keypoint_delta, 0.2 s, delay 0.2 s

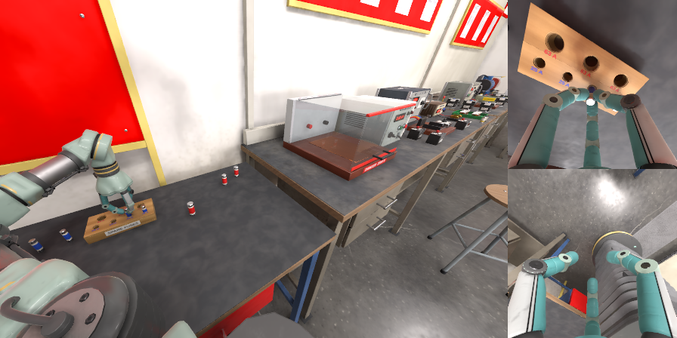R 418 340 68, 1 100 0, -67 0 -75, 50, tips 0 -33 146, 29 16 147, -28 17 147. L -443 433 456, 0 100 0, -3 0 100, 8, tips 0 10 145, 12 -7 145, -10 -6 146. Base. Head 40 30. Camera 1300, 0 51 86, 100 0 0

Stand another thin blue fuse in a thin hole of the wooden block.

R500500500503500504497500497t500500500i500500499m499500499 L500510500500499495500499504t500484491i477511485m522513484 B500500500
